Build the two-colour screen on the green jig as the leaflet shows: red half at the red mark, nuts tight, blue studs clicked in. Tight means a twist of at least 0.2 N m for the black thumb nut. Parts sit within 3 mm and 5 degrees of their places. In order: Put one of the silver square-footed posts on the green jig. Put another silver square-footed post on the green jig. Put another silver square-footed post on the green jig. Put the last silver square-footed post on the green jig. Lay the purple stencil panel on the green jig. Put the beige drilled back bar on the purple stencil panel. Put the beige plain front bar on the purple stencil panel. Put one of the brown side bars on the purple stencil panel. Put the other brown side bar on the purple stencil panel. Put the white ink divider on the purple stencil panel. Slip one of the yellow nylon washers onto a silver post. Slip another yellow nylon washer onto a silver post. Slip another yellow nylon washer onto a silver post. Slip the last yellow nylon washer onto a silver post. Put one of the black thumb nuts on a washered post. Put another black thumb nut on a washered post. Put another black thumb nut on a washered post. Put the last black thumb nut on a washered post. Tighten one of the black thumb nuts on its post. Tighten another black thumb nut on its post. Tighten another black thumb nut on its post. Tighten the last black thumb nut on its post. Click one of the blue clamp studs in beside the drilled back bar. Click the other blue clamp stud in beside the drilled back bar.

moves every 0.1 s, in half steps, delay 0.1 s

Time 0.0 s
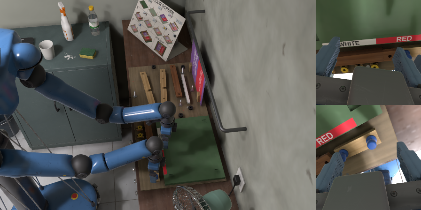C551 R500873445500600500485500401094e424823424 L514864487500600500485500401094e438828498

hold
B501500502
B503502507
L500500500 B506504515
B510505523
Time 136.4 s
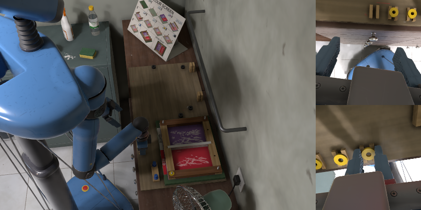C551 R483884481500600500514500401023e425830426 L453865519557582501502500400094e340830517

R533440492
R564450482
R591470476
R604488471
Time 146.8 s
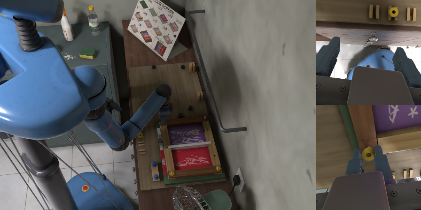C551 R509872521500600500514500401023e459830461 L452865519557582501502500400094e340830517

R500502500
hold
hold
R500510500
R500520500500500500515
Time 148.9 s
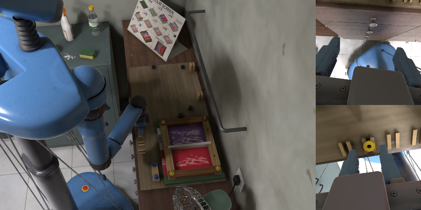C551 R479876505500600500514500401038e441833438 L437860517557582501502500400094e325824519

hold
hold
hold
hold
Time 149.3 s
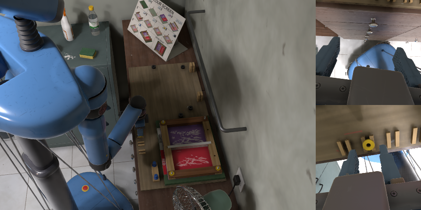C551 R479876505500600500514500401038e440833438 L438860518557582501502500400094e325824519

R500522500
R500544500
R500542500
R500528500
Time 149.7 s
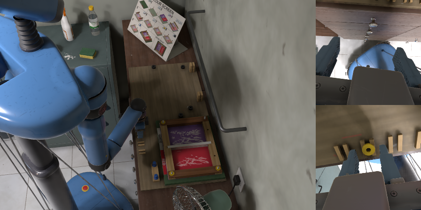C551 R479882505500600500514500401038e440833437 L438860517557582501502500400094e325824519

R498514499
hold
hold
R500500500500500500481
hold
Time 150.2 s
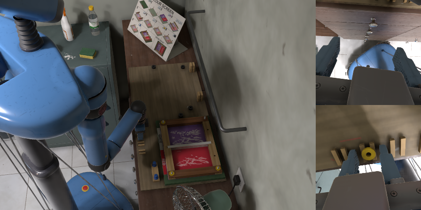C551 R479885505500600500514500401038e440833436 L438860517557582501502500400094e325824519

hold
hold
hold
hold
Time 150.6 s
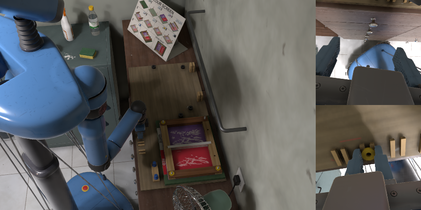C551 R479885505500600500514500401023e440833436 L438860517557582501502500400094e325824519

R500498500500500500495
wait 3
R500474500501500498500
R504444501504500498500
R517426504
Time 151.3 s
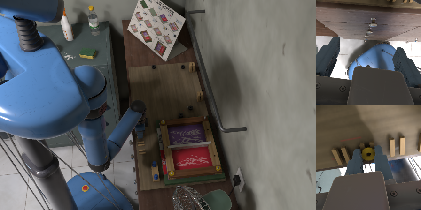C551 R479882506500600500514500401023e440833436 L438860517557582501502500400094e325824519

R535424510501500498500
R568452519501500498500
R593486527
R604500530
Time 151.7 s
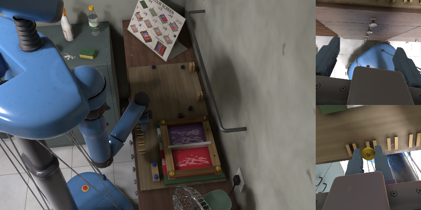C551 R487868508501600503514503401023e444833443 L437860517557582501502500400094e325824519

R605500528498500499500
R603500527
R603500527498500499500
R603498527
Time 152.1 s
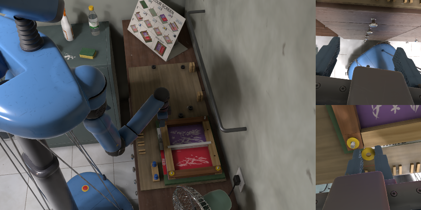C551 R510868514501600502514502401023e457831457 L438860518557582501502500400094e325824519

R603498527500500500500
R602500529500500500500
R602500529
R605500528498500499500
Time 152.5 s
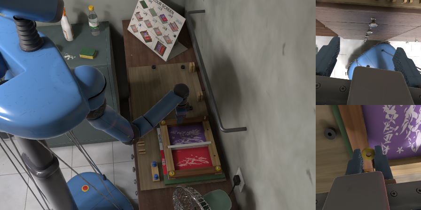C551 R533868520500600501514501401023e473824468 L438860517557582501502500400094e325824519

R603500527
R601498528
R596500527
R577502523
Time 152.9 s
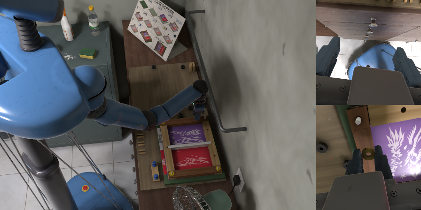C551 R555868525499600500514500401023e491811478 L438860517557582501502500400094e325824519

R556506515
R529506508
R508500503
hold
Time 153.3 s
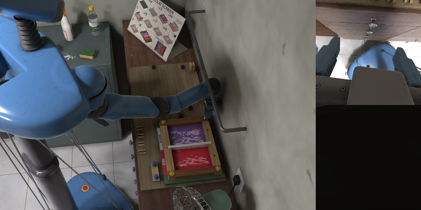C551 R568869529500600500514500401023e503797484 L438860518557582501502500400094e325824519

hold
hold
hold
hold
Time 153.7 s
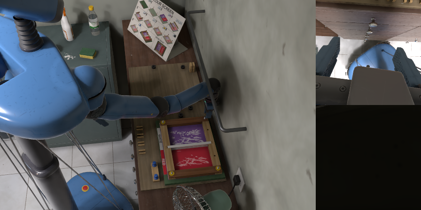C551 R568869529500600501514501401023e503797484 L438860517557582501502500400094e325824519

R499502502
hold
hold
hold
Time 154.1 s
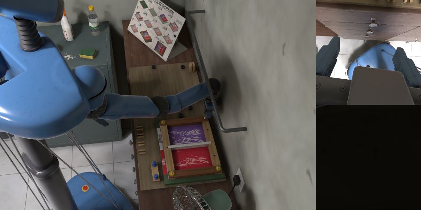C551 R568869529500600500514500401023e503797484 L438860517557582501502500400094e325824519

R488500496
R477502494
R482508494
R494510498
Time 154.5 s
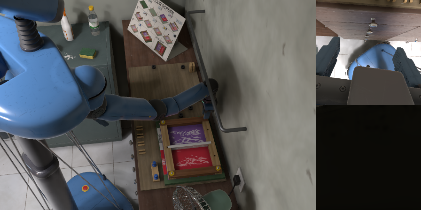C551 R565870528500600501514501401023e500801483 L438860517557582501501500400094e325824519

R500512500
R502514501
hold
R500502500
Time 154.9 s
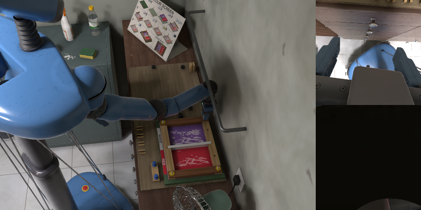C551 R565873528500600500514500401023e500801483 L438860517557582501502500400094e325824519

hold
hold
hold
hold
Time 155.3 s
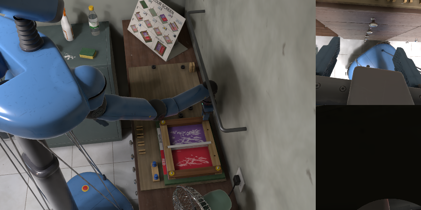C551 R565873528500600501514500401023e500801483 L438860517557582501502500400094e325824519

R500510500
R500518500500500500515
R500514500
hold
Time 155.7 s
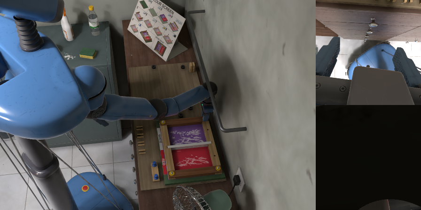C551 R565875528500600500514500401023e501800483 L438860517557582501502500400094e325824519

hold
hold
hold
hold
hold
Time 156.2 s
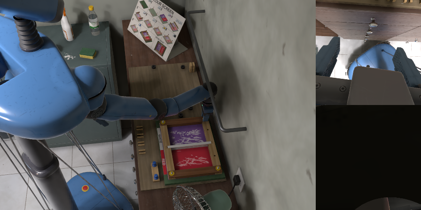C551 R565875528500600500514500401028e501800483 L438860517557582501502500400094e325824519

hold
hold
R498496499
R497476500500498500500
R493460503500492500500
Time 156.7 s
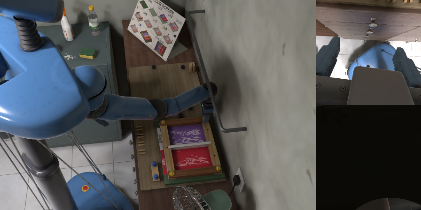C551 R565875528500600500514500401038e501800483 L438860517557582501502500400094e325824519

R476470510500470500500
R457492516499448502507
R448504517497440500500
R447510519498438499500
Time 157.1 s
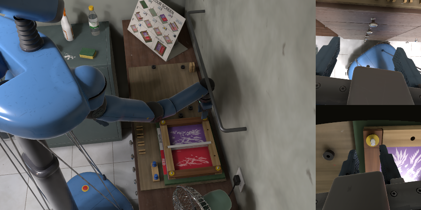C551 R560870530500600500535500406038e496805482 L438860517557582501502500400094e325824519

R447514519500436500500
R450512518500438500500
R450512518500438500500
R448512517499438502500
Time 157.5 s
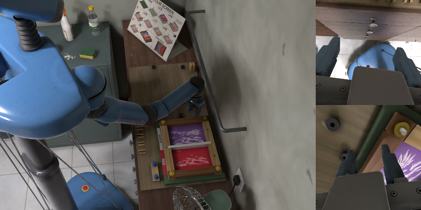C551 R549872535501600500574499433045e488811482 L438860517557582501502500400094e325824519

R448512517499438502500
R453512518500442500500
R461510514500454500500
R473506510500466500500
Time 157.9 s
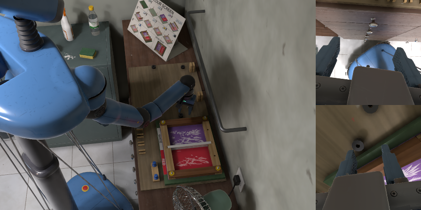C551 R538875539500600499597500474045e481815482 L438860517557582501502500400094e325824519

R485504504500482500500
hold
hold
hold
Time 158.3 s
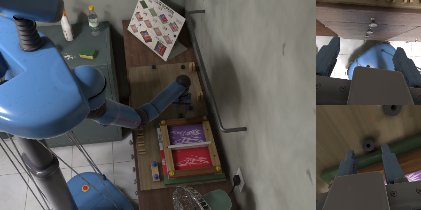C551 R534876540501600500599499490045e479817482 L438860517557582501502500400094e325824519

hold
hold
R500498500
hold
R500498500
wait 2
R500522500502506501500
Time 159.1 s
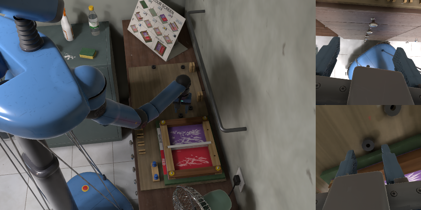C551 R534876540501600500599499490045e479816482 L438860517557582501502500400094e325824519

R498544499502510501500
R498548499500508500500
R500540500500504500500
R500522500
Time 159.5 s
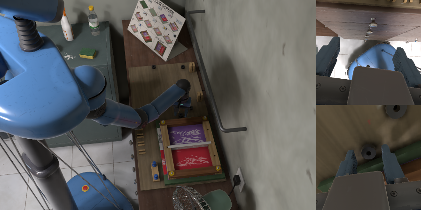C551 R534884540500600500599500484045e479816482 L438860517557582501502500400094e325824519

R500506500
hold
R500498500500500500474
hold
R500500500
